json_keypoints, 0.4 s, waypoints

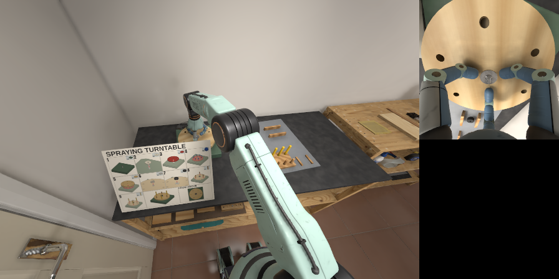R 630 194 78, 1 0 -100, 98 -18 1, 41, tips 0 -29 132, 24 14 133, -25 14 133. Base. Camera 51 199 692, 66 -10 -74, -14 -99 0
{"arm": {"points": [629.3, 194.0, 198.0, 600.0, 199.1, 77.8, 660.0, 188.2, 78.2], "thumb": [0.0, -29.0, 132.4], "index": [24.4, 13.7, 132.6], "middle": [-24.8, 14.2, 132.9]}, "base": [0.0, 0.0, 0.000]}

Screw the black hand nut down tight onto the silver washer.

{"arm": {"points": [629.3, 194.0, 211.0, 599.3, 199.2, 90.8, 660.7, 188.1, 91.2], "thumb": [0.0, -29.6, 132.4], "index": [25.7, 13.7, 132.7], "middle": [-25.5, 14.8, 132.9]}}
